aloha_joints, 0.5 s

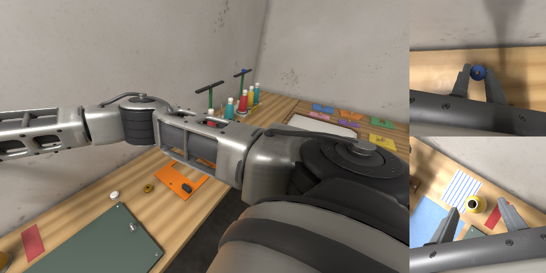R joints 86 1 -81 70 -110 71 28, 544 121 938, 35 33 -88, 67 -74 0, 66. L joints 93 59 -115 67 -72 43 -15, 586 431 827, 45 -13 -88, -28 -96 0, 25. Torso joints 353. Base. Head -52 36. Camera 94 -69 1241, 50 -64 -59, -79 -62 0
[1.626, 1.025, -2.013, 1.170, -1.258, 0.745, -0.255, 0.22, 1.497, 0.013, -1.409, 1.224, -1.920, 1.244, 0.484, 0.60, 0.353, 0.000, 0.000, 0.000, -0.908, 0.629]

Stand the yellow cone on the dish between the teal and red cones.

[1.625, 1.025, -2.012, 1.169, -1.256, 0.745, -0.257, 0.00, 1.496, -0.054, -1.410, 1.140, -1.923, 1.214, 0.444, 0.60, 0.353, 0.000, 0.000, 0.000, -0.907, 0.629]
